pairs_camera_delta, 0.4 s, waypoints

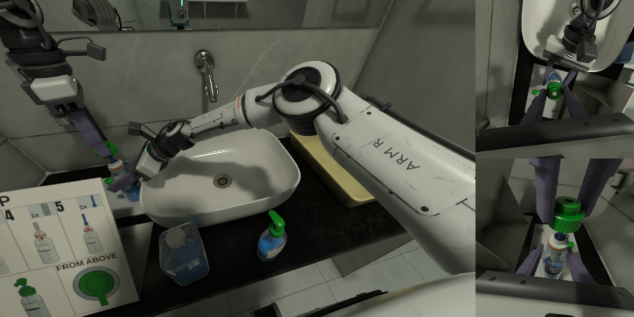R -359 62 480, -84 47 28, -13 -67 74, 59. L -340 -31 400, 0 75 67, 61 53 -59, 45. Base. Camera 460, 0 -74 -67

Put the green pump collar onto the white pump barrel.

R: position x=+0 y=+1 z=+0 rotation rx=-0.2 ry=+0.1 rz=-0.1 grip=-10 | L: position x=+0 y=+23 z=+21 grip=-10 | base forward=+0 left=+0 turn_left=+0.0
